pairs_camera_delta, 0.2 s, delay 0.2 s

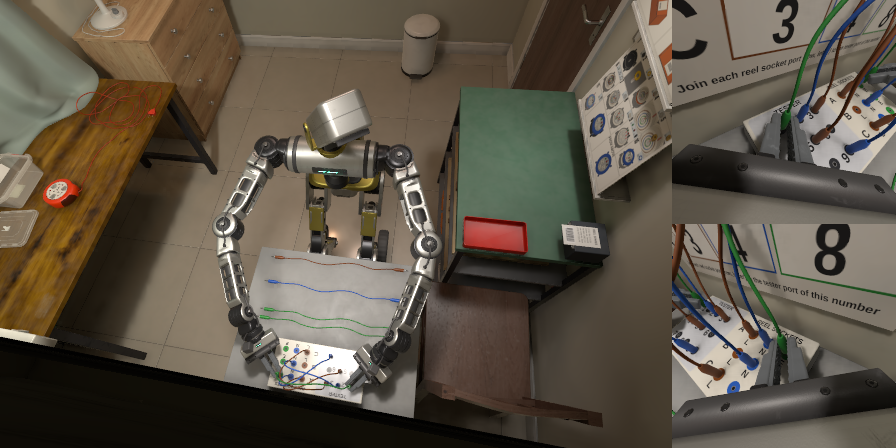R -185 458 1131, 50 86 9, -84 51 -18, 10. L 47 484 1095, -62 74 27, -62 -67 41, 11. Base. Camera 1265, -9 -46 -88

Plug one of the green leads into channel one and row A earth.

R: position x=+2 y=+12 z=+23 rotation rx=+0.2 ry=-0.2 rz=+0.1 grip=-10 | L: position x=+2 y=+11 z=+23 rotation rx=+0.3 ry=+0.3 rz=-0.1 grip=-11 | base forward=+0 left=+0 turn_left=+0.0
